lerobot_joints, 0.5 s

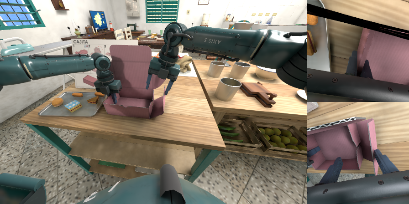R joints 109 12 -96 75 -66 79 -116, 494 40 945, 2 26 -97, -2 -97 -26, 76. L joints 107 48 -111 91 101 -81 39, 505 272 842, 2 0 -100, -2 -100 0, 6. Torso joints 252. Base. Camera 112 9 1190, 76 10 -64, 12 -99 0
{"right_j1.pos": 109.0, "right_j2.pos": 11.5, "right_j3.pos": -96.2, "right_j4.pos": 75.5, "right_j5.pos": -65.5, "right_j6.pos": 78.9, "right_j7.pos": -115.7, "right_grip.pos": 69, "left_j1.pos": 107.4, "left_j2.pos": 48.3, "left_j3.pos": -111.1, "left_j4.pos": 91.1, "left_j5.pos": 100.8, "left_j6.pos": -81.5, "left_j7.pos": 38.7, "left_grip.pos": 5, "t1.pos": 252.2, "forward.pos": 0.0, "left.pos": 0.0, "turn_left.pos": 0.0}

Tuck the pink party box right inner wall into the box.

{"right_j1.pos": 108.9, "right_j2.pos": 0.3, "right_j3.pos": -94.2, "right_j4.pos": 63.1, "right_j5.pos": -64.7, "right_j6.pos": 80.5, "right_j7.pos": -116.0, "right_grip.pos": 37, "left_j1.pos": 106.0, "left_j2.pos": 47.9, "left_j3.pos": -111.8, "left_j4.pos": 90.3, "left_j5.pos": 100.8, "left_j6.pos": -80.7, "left_j7.pos": 38.7, "left_grip.pos": 0, "t1.pos": 251.3, "forward.pos": 0.0, "left.pos": -0.1, "turn_left.pos": 0.0}
